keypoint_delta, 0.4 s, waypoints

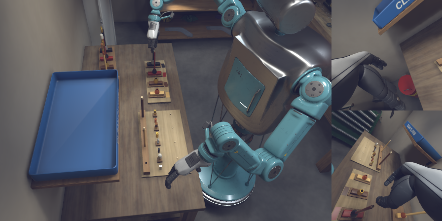R -29 864 1143, 2 100 -4, -28 -3 -96, 21, tips 15 21 124, 15 72 126, 6 43 74. L 93 810 381, 0 100 0, 91 0 43, 96, tips 15 12 123, 21 -106 124, 4 -106 125. Base. Camera 1104, 3 77 63, 100 -4 0

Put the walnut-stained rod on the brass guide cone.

R477509337504500508492501502t500500500i500500500m500501500 L500501500 B500500500
